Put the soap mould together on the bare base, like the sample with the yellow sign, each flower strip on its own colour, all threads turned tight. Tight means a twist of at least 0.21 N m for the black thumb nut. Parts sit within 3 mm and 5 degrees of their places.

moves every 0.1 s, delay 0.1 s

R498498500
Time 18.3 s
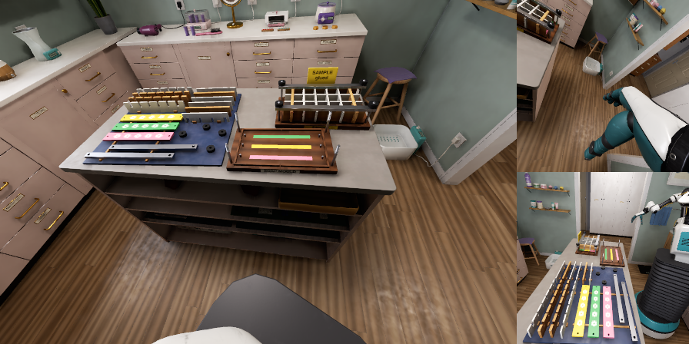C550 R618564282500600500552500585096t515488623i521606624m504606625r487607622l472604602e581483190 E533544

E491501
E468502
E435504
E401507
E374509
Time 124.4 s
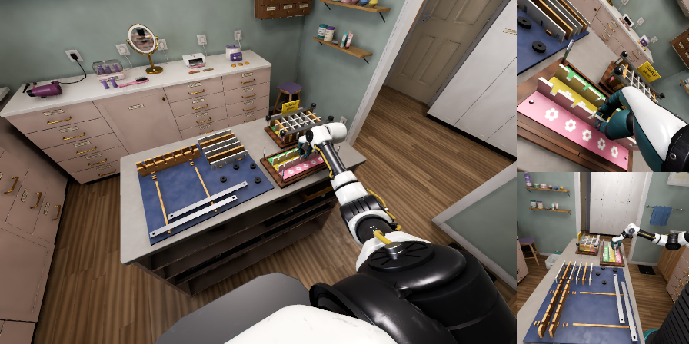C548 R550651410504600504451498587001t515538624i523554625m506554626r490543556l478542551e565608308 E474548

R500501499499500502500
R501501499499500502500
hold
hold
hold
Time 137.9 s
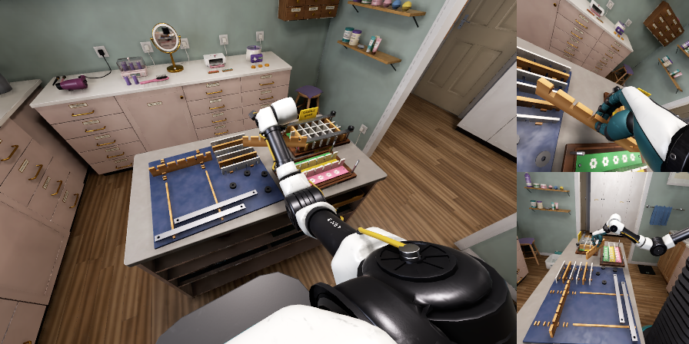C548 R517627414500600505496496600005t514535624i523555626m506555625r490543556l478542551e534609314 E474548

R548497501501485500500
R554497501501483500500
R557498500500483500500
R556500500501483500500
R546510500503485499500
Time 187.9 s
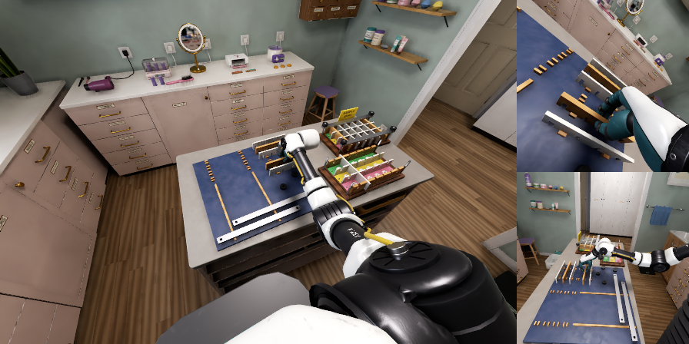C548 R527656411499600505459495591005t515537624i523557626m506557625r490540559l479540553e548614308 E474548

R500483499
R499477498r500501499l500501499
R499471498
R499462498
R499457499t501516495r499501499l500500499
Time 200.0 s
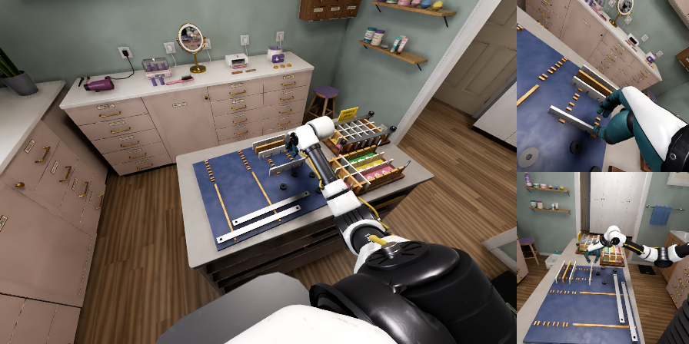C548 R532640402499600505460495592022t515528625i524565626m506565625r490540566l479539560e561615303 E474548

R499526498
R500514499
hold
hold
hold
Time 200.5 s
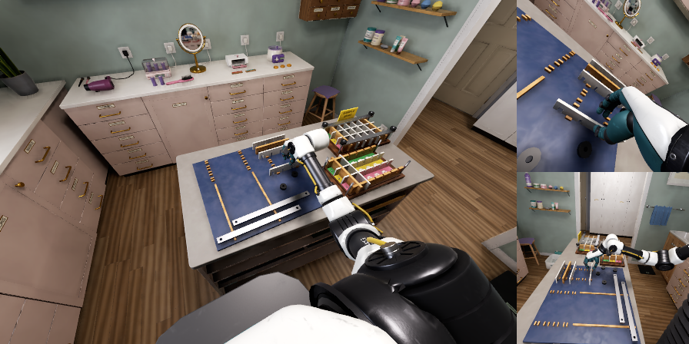C548 R531650402498600506459494591022t515528625i524565626m506565625r490540566l479539560e559617301 E474548

hold
R500506498499499500500
R500514497
R499519497
R499517498501501500500
R499510499
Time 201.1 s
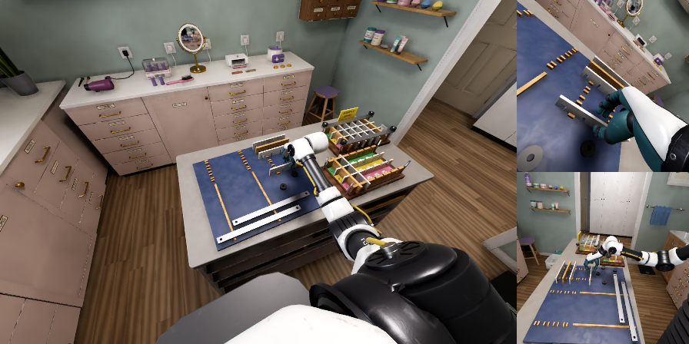C548 R532655402498600505458495591022t515528625i524565626m506565625r490540566l479539560e558618300 E474548

hold
hold
Rt500506500i500495500m500495500
hold
Rt500506500i500494500m500495500
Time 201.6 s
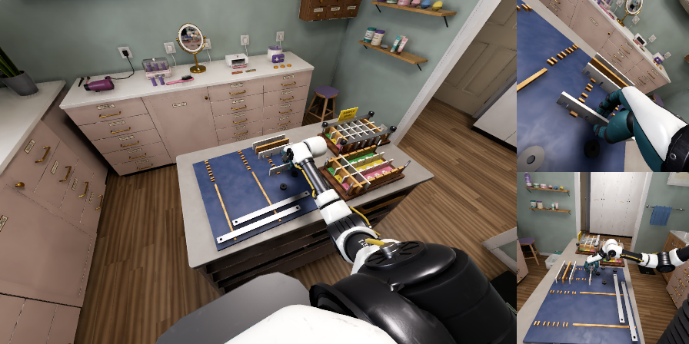C548 R531657402498600505459494591014t515532625i524561626m506562626r490540566l479539560e558619300 E474548

Rt500506500i500494500m500495500
Rt500506500i500494500m501495500
Rt500506500i500494500m501495500
Rt500501500i500498500m500494500
Rt500505499i499497499m500499499
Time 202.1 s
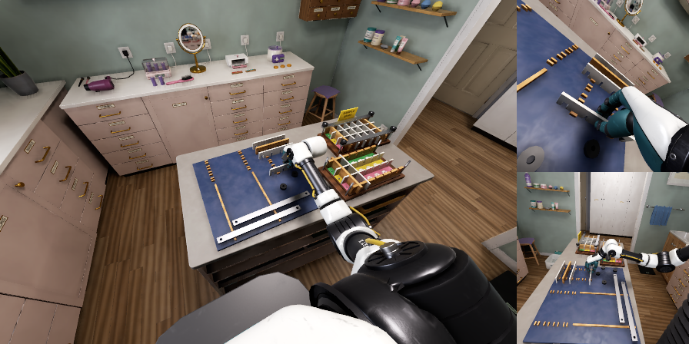C548 R531657402498600506459494591003t515537626i524555626m507555626r490540566l479539560e558619300 E474548

Rt501511497i499495498m499497498r500500499l500500499
Rt502518494i498493497m499495497r500500497l501500497
Rt502520492i498490496m499492496
Rt502518493r500500497l501501497
R499495498r500500497l501501497
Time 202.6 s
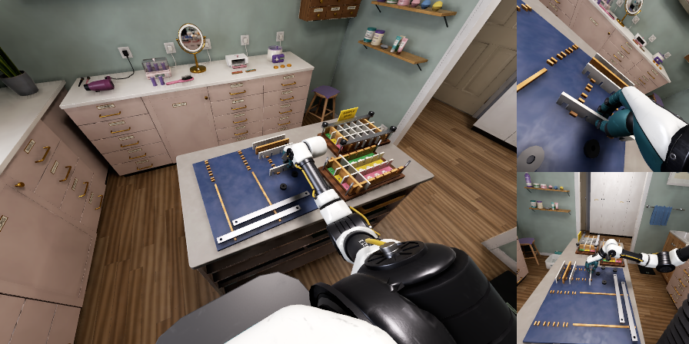C548 R532657402498600505459494591001t515539625i524555626m506556625r490540563l479539557e558619300 E474548

R499490498
R500483499r500500497l500500498
R500478499
R499470499r500501497l500500498
R499462498
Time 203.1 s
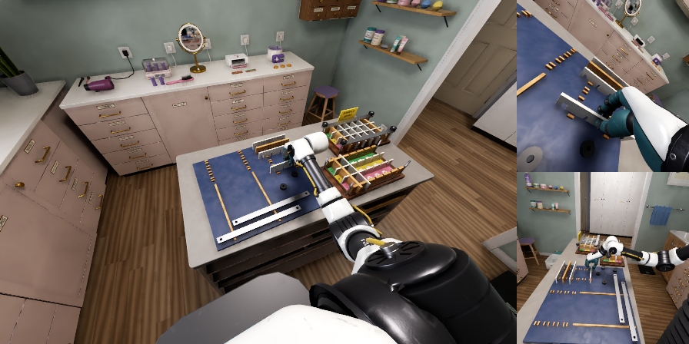C548 R531650402498600505459494591001t515539625i524555626m506556625r490540559l479540554e559617300 E474548

R499456499
R499455499r500501499l500501499
R499461499
R500470498
R499480498r499501499l500501499
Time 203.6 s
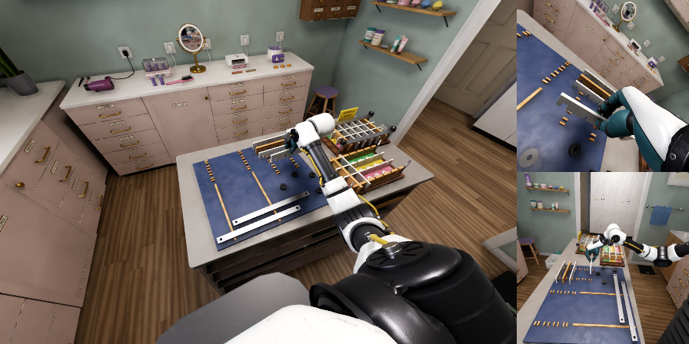C548 R531632402498600506459494591001t515539625i524555626m506556625r490541557l478541552e562613305 E474548

hold
R499495499
hold
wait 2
R505498498500503500500
R512498497500507500500
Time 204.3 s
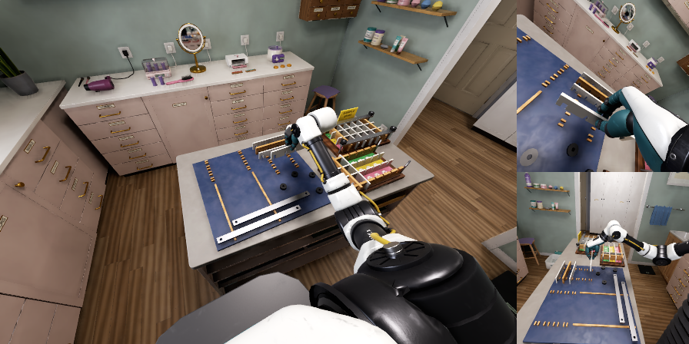C548 R531630402498600505459494591001t515539625i524555626m506556625r490542556l478542551e563612306 E474548

R522498496500513500500
R529498495500517500500
R537498495501522500500
R542498494501525500500
R545498494500527500500
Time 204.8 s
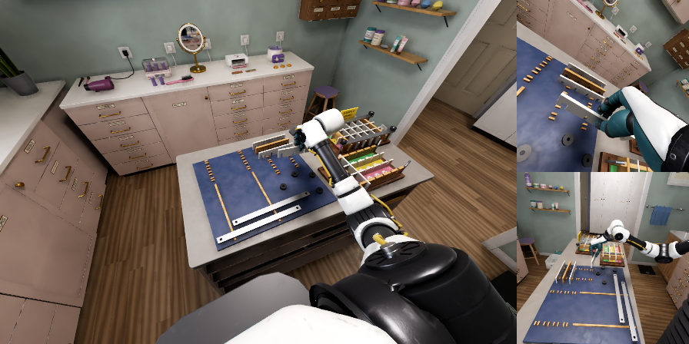C548 R544630401499600506484494598001t515539625i524555626m506556625r490542556l478542551e573610301 E474548

R546498493500527500500
R546498494500528500500
R547498494500528500500
R547498494500528500500
R547498494500528500500
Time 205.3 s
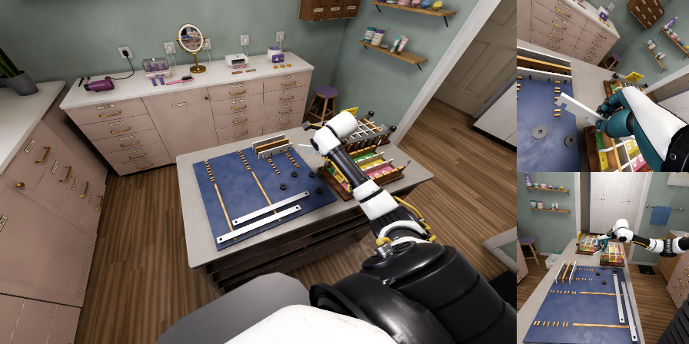C548 R567630398501600506529494596001t515539625i524555626m506556625r490542556l478542551e584605297 E474548

R546498493500528500500
R546498494500528500500
R547498494500528500500
R546498494500527500500
R546498494500527500500
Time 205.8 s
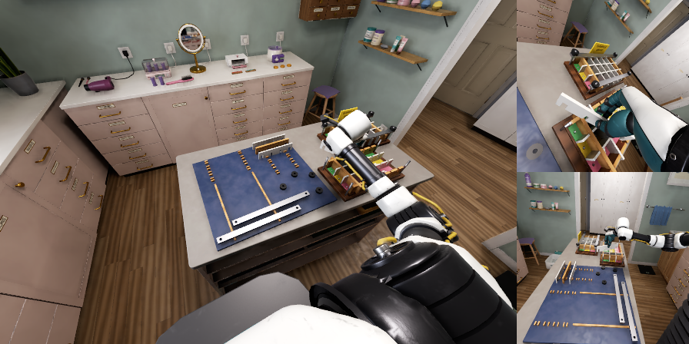C548 R589630396503600505568494573001t515539625i524555626m506556625r490542556l478542551e589599298 E474548

R544498494500526500500
R539499495500524499500
R532500495500520499500
R521510496500514499500
R513518497500508500500
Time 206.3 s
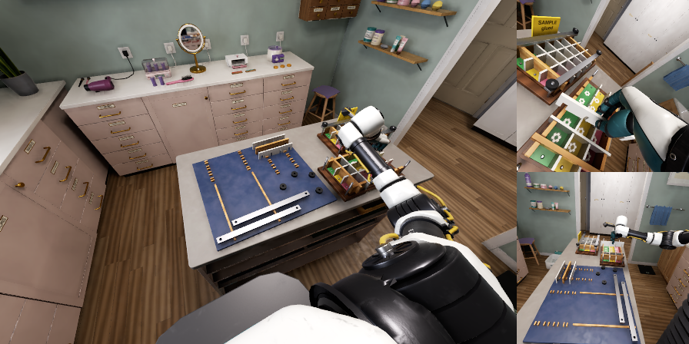C548 R608630394504600504591495542001t515539625i524555626m506556625r490542556l478542551e587597301 E474548

R505524498500503500500
R501521499
R499513499
R499504499
hold
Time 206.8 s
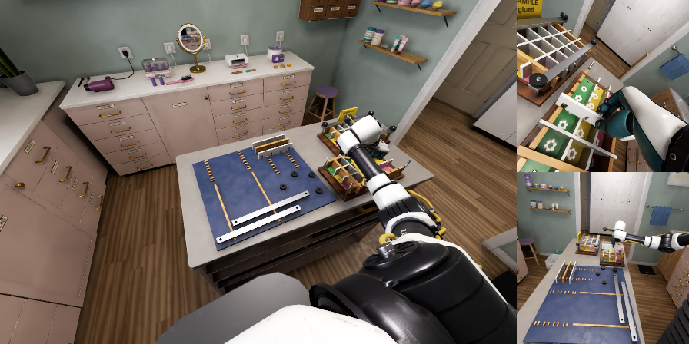C548 R611640394504600503592495538001t515539625i524555626m506556625r490542556l478542551e584601301 E474548

hold
hold
R500499501500501499500
R501500504
R501500503499501499500
R500499501
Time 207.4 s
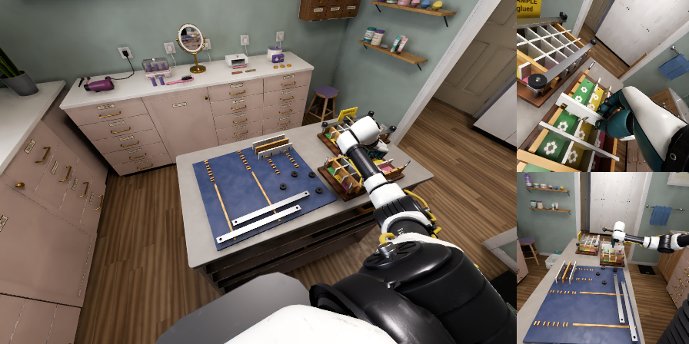C548 R611641395505600503593494537001t515539625i524555626m506556625r490542556l478542551e582602303 E474548

R499498499500500499500i497489495r500501499
hold
hold
R500498499500499500500i498491496
R499499499
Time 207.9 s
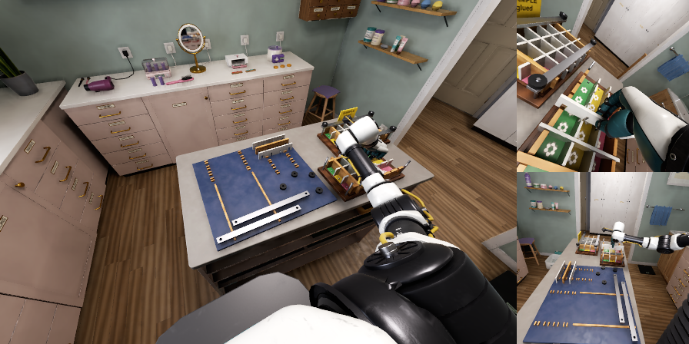C548 R611641396506600503593493537001t514539625i524554625m506556625r490543556l478542551e581602303 E474548

R499501499
R499504499
R499507499
R499509499
R499508499
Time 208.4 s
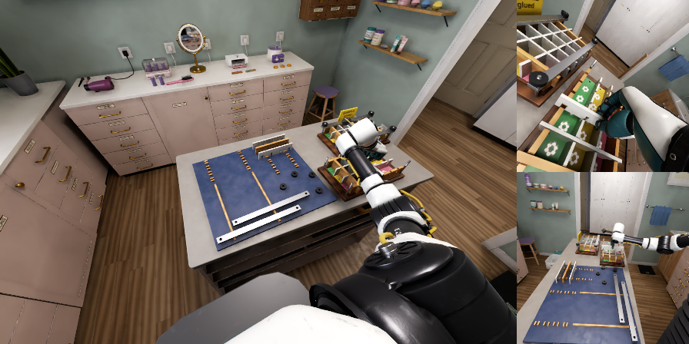C548 R611644396506600503592494538001t514539625i524554625m506556625r490543556l478542551e580603303 E474548

R500506499
hold
R499500498
hold
hold
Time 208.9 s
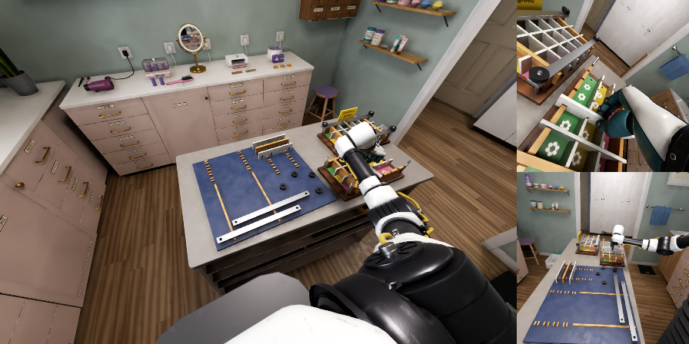C548 R611646396506600503592493538001t514539625i524554625m506556625r490543556l478542551e580604303 E474548

hold
R500500499499503501500
R499501499497505501500
R498502500
R497501500
R500501499500500500500
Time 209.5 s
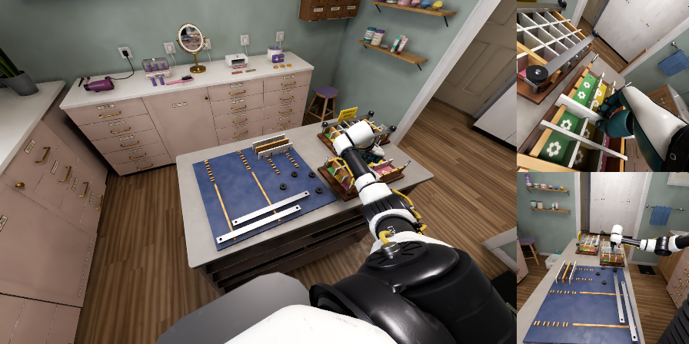C548 R611647396505600500594495534001t514539625i524554625m506556625r490543556l478542551e576604306 E474548

R501500498
R501501498
R499501498
hold
hold
